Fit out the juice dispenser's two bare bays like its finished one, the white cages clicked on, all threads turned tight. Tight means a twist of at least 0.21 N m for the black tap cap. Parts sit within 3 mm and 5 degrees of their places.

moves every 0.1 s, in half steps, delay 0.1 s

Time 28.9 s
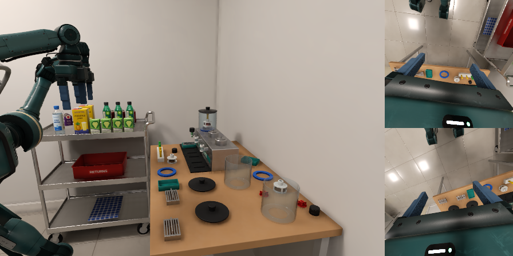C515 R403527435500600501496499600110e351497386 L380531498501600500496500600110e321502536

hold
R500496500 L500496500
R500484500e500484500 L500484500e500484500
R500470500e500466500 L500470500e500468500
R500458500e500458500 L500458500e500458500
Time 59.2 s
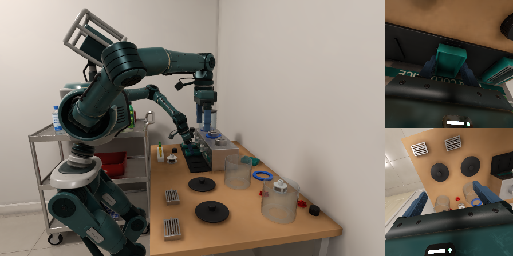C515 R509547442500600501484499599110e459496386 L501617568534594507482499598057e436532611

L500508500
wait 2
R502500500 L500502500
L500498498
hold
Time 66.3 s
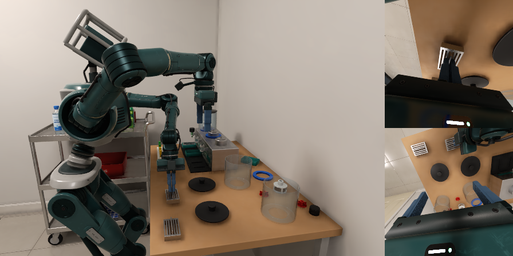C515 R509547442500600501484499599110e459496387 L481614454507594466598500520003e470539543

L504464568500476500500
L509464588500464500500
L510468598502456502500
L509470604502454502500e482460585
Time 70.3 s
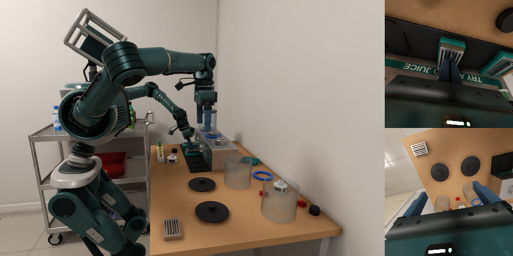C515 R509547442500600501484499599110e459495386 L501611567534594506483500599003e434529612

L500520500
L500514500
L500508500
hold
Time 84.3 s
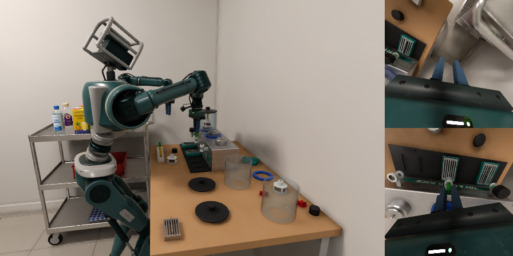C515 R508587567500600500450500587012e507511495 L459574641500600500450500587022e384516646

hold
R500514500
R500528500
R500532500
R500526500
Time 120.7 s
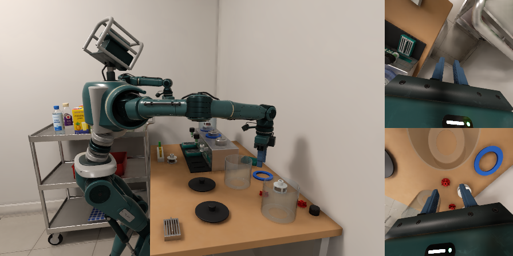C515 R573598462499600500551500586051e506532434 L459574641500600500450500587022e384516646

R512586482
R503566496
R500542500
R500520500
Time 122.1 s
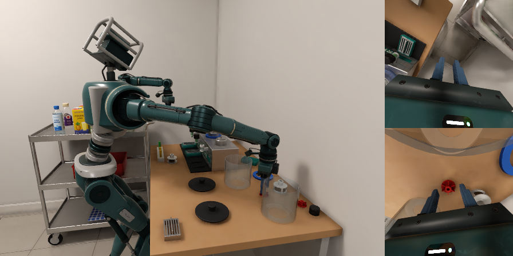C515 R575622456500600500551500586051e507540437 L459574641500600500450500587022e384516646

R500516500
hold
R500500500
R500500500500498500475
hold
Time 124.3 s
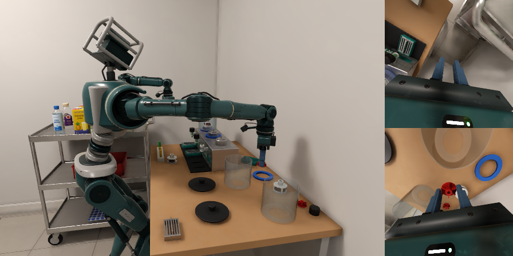C515 R570587470500600500528500596036e505527433 L459574641500600500450500587022e384516646

R467460591500476500500
R465474597500476500500e514482531
R463480597500476502500e515480537
R463482597500476502500e515484540
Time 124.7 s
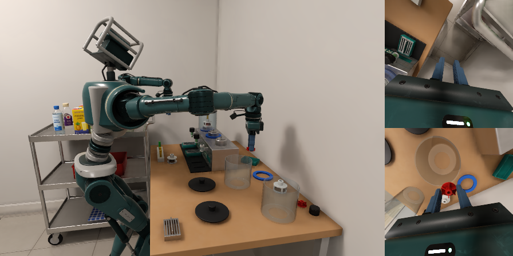C515 R563582488500600500511500599036e507523439 L459574641500600500450500587022e384516646

R465482597500476500500e518486548
R466482599502478500500e516486550
R464480599502478500500e515486555
R463480597500476500500e513486561
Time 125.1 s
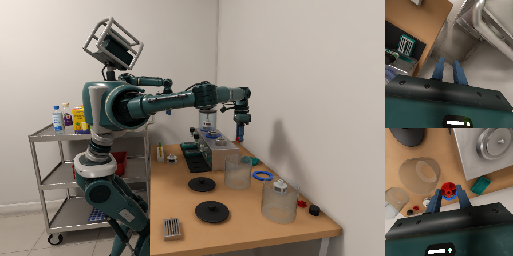C515 R555578510500600500494500600036e511520450 L459574641500600500450500587022e384516646

R463482597500476500500e512486565
R465482597500476502500e508486569
R465482597500476500500
R463480597502476500500
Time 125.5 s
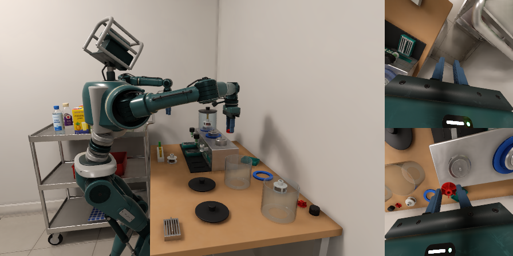C515 R546573535500600499473501596036e513517466 L459574641500600500450500587022e384516646

R463480597502476500500
R465482597500478500500
R465486597500478500500
R463492597500478500500
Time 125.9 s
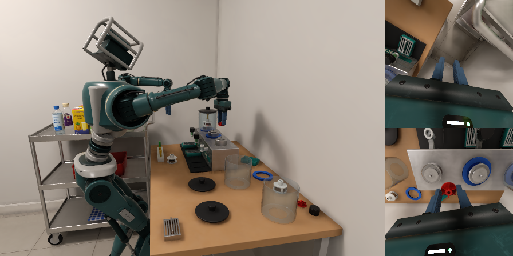C515 R540570554500600500458500591036e512516485 L459574641500600500450500587022e384516646

R465502593500482500500
R473524576
R482542551502498500500
R493542523
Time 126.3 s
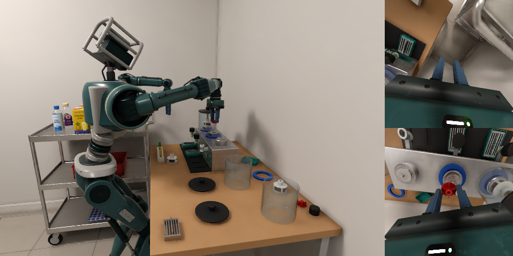C515 R533574570500600500451500587036e508520500 L459574641500600500450500587022e384516646

R499534506
R500520502
hold
hold
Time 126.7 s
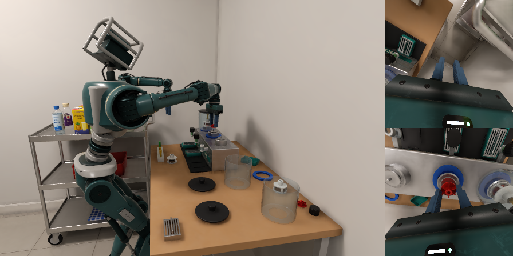C515 R533579571500600500451500587036e508522501 L459574641500600500450500587022e384516646

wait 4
R500508498
R500516496
R500516498
R500512500
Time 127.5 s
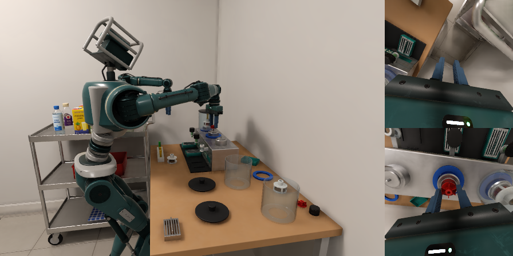C515 R533581571500600500451500587036e509523500 L459574641500600500450500587022e384516646

hold
hold
hold
R500508500e498494502
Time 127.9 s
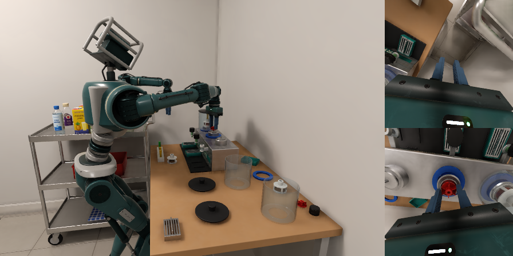C515 R533582571500600500451500587036e509523500 L459574641500600500450500587022e384516646

R500516500e500502502
Re500504500
hold
R500500500
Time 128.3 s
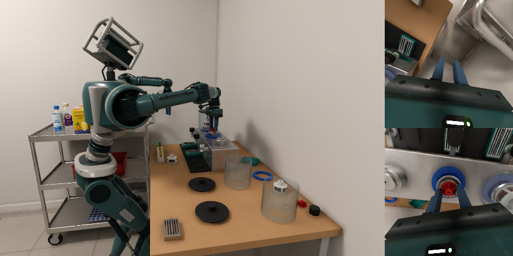C515 R533584571500600500451500587036e509524501 L459574641500600500450500587022e384517646

hold
R500500500500500500516
hold
hold
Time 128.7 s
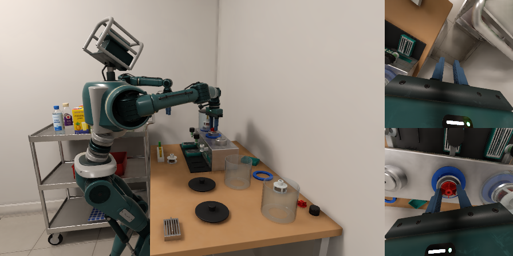C515 R533584571500600500451500587044e509524501 L459574641500600500450500587022e384517646

hold
hold
hold
R500480500
R500460498500500500486
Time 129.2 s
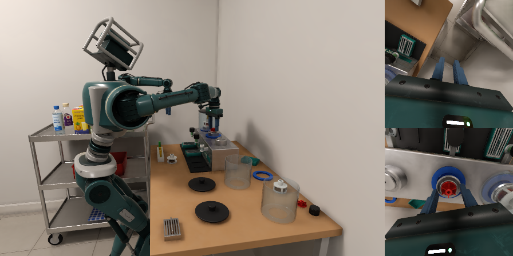C515 R533584571500600500451500587052e508523500 L459574641500600500450500587022e384517646

R491448495
R477450491
R458472483
R440504473
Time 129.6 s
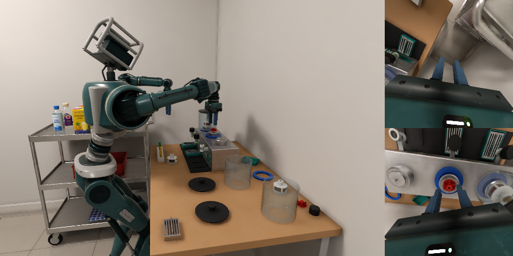C515 R530573570500600500451500587038e509517496 L459574641500600500450500587022e384517646

R427528466
R419540463
R415546462
R415548460e507502473
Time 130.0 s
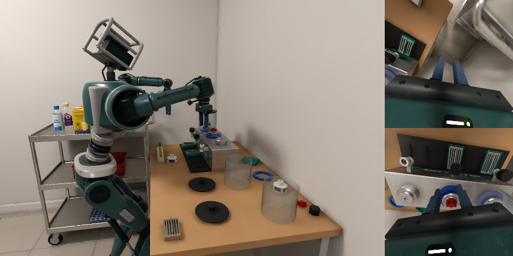C515 R513580562501600500451500587038e512518487 L459574641500600500450500587022e384517646

R415548460
R415546462
R415546462
R415546462
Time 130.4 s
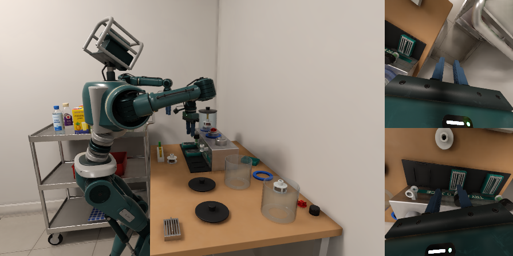C515 R492592553500600500451500587038e513519483 L459574641500600500450500587022e384516646

R417546464
R421546465e498510518
R438548473
R458546483
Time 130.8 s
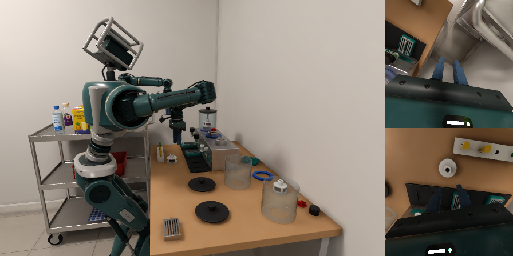C515 R476601546500600500451500587038e513522486 L459573641500600500450500587022e384516646

R479540490
R494532497
R500518500
hold
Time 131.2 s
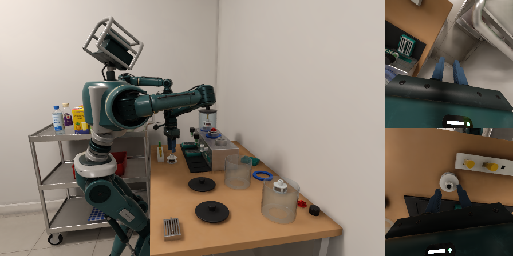C515 R472609544500600500451500587038e513526488 L459574641500600500450500587022e384516646

hold
hold
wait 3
R500516502
R500532502
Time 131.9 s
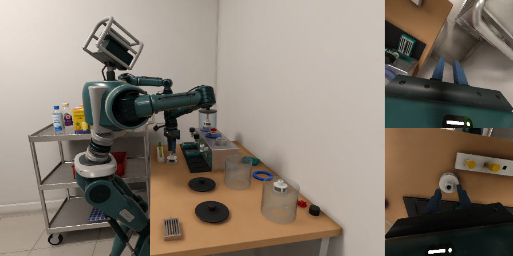C515 R472610544500600500451500587038e513527489 L459574641500600500450500587022e384516646

R500534500
R500526500
R500516500
hold
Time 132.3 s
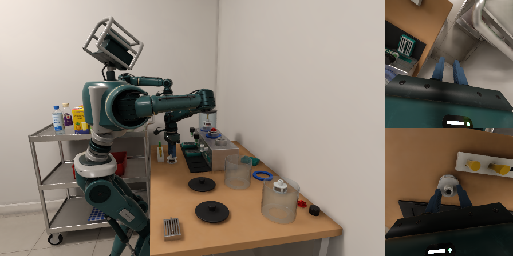C515 R472616544500600500451500587038e513531490 L459574641500600500450500587022e384516646

hold
R500498500500500500471
R500500500
hold
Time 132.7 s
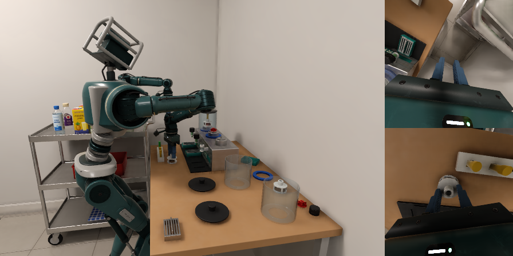C515 R472616545500600500451500587028e513531490 L459574641500600500450500587022e384516646

hold
hold
hold
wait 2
R500480500
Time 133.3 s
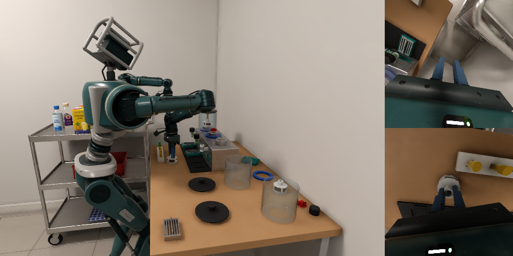C515 R472617545500600500451500587020e513531490 L459574641500600500450500587022e384516646

R504456502
R515434506
R528420513
R545418519
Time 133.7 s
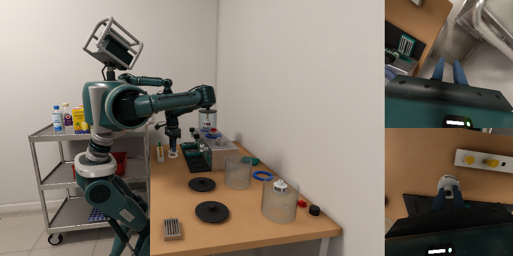C515 R476603546500600500451500587020e513523486 L459574641500600500450500587022e384516646

R557420525e495456478
R564424529
R568428530
R572432532
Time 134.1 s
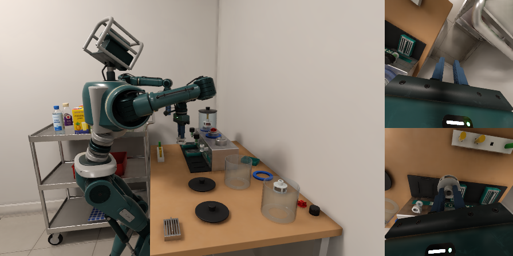C515 R489586552500600500451500587020e512515482 L459574641500600500450500587022e384516646

R577436533
R579444537
R583450538
R585458538
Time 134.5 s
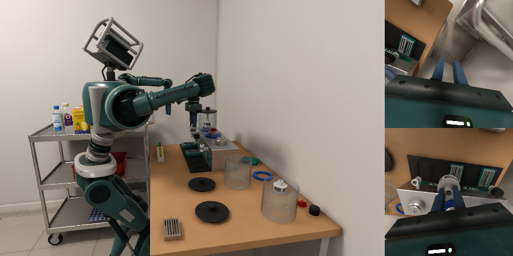C515 R507573560499600500451500587020e511513485 L459574641500600500450500587022e384516646

R589468540500500498500e489494542
R590478542
R585486540
R570500532
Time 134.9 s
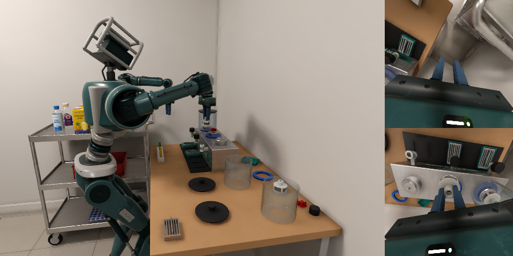C515 R526567568499600499451500587020e508514496 L459574641500600500450500587022e384516646

R551512522
R527524511
R508526503
R502518500
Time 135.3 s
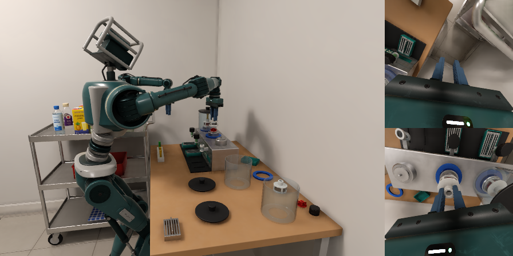C515 R533571571500600500451500587020e507517501 L459574641500600500450500587022e384516646

hold
hold
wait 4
R500514500
R500528500
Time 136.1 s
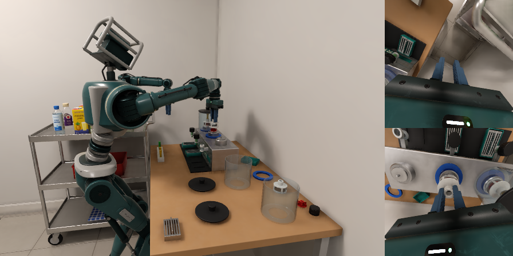C515 R534572571500600500451500587020e507518501 L459574641500600500450500587022e384516646

R500532500
R498526502
R500518500
R500514500
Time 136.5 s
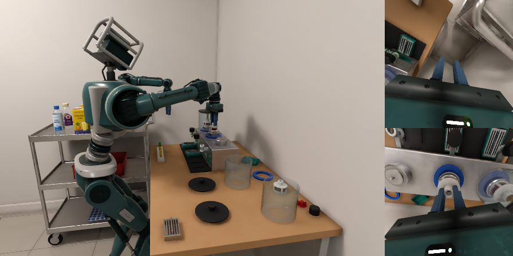C515 R533578571500600500451500587020e508521501 L459574641500600500450500587022e384516646

R500512500
R500516500
R500520500
R500524500
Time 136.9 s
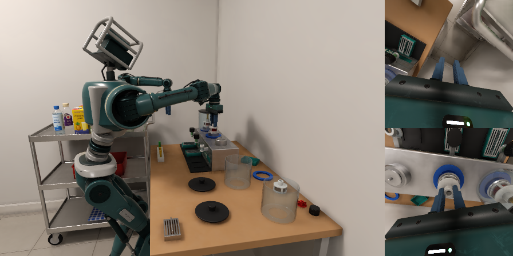C515 R533579571501600500451500587020e508521501 L458573640500600500450500587022e384516646

R500526500
hold
hold
R500516500
R500508500
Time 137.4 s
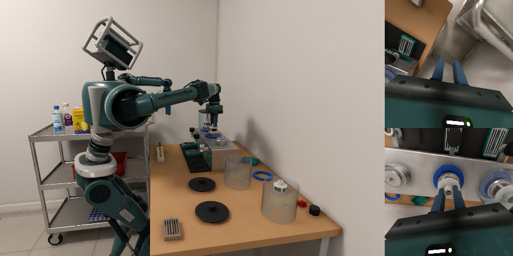C515 R533579571501600500451500587020e508521501 L458574640500600500450500587022e384516646

R500502500
R500496500
R500494500
hold
hold
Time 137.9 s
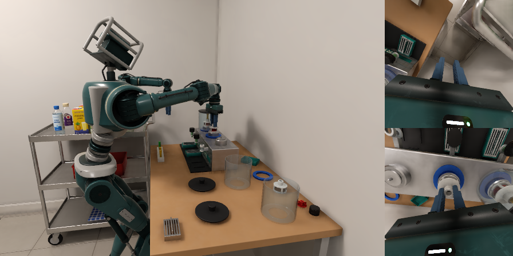C515 R533579571500600500451500587020e508521501 L459573641500600500450500587022e384516646

R500500500
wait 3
R500500500500500500518
hold
hold
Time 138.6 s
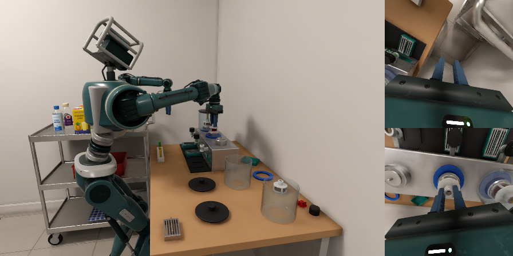C515 R533579571500600500451500587029e508521501 L459574641500600500450500587022e384516646

hold
hold
hold
R500476500
R502450498
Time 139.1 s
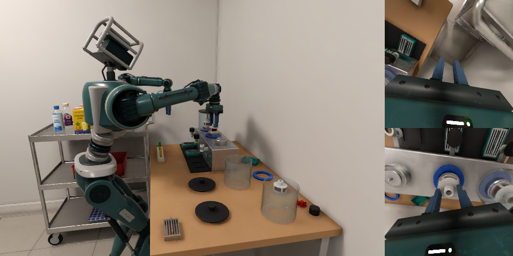C515 R533578571500600500451500587038e508520501 L459574641500600500450500587022e384516646

R506438485
R512442466500504498484
R525458437502514498500
R536478413503522496500
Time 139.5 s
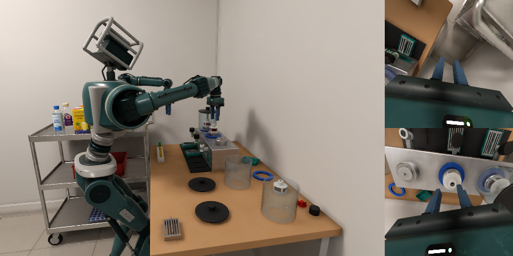C515 R535566566501600500453501588033e509514493 L459574641500600500450500587022e384516646

R540494400502524496500
R540504398502524496500
R540508398501524494500
R540510398501524494500e499498409
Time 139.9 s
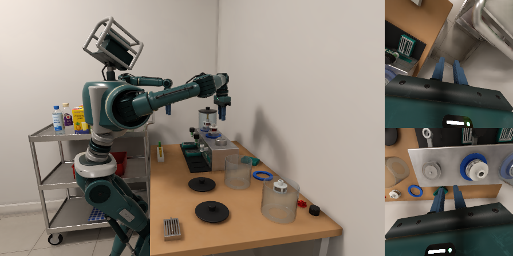C515 R545565541506600502473500596022e513514471 L459574641500600500450500587022e384516646

R540510398502524496500
R540510400502524496500
R540512398499526494500
R540510398499526494500
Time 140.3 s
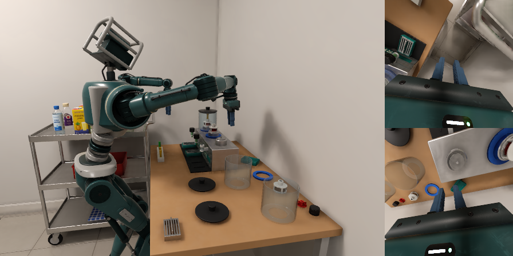C515 R553567521510600502489499599022e511516453 L459574641500600500450500587022e384516646

R540510398499524494500
R540512398499524494500
R540512398499524494500e479506446
R540510398497524494500e478508450
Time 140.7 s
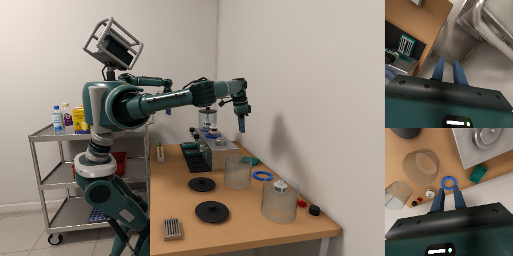C515 R562570498514599499508500600022e506518439 L459574641500600500450500587022e384516646

R540508398497524494500e481514456
R540510398499524494500e481514460
R540512398499524494500
R540510396497526494500
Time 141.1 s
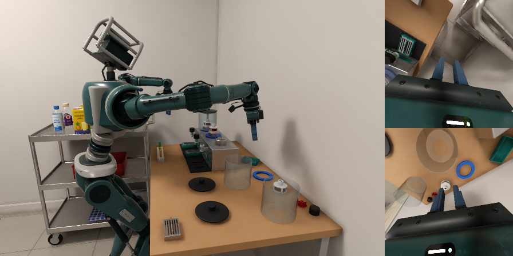C515 R570572475518598496527500596022e502522430 L459574641500600500450500587022e384517646

R540512396497526494500
R540514398497524494500
R538522401497522494500
R537532407497518494500
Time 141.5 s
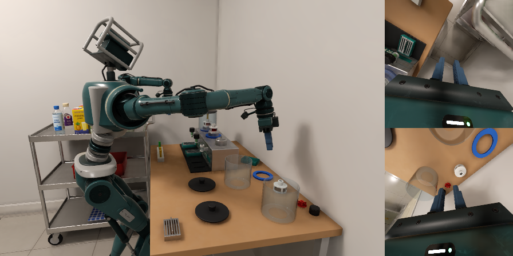C515 R579575452520597490544500590022e500525426 L459574641500600500450500587022e384516646

R529548426498510496500
R518560451
R509554477
R503538494
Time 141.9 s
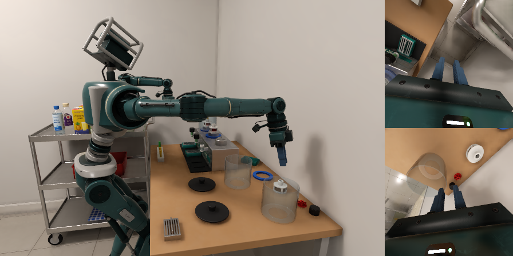C515 R584586438521597488550500586022e500529426 L459574641500600500450500587022e384516646

R500520502
R498506502
hold
hold
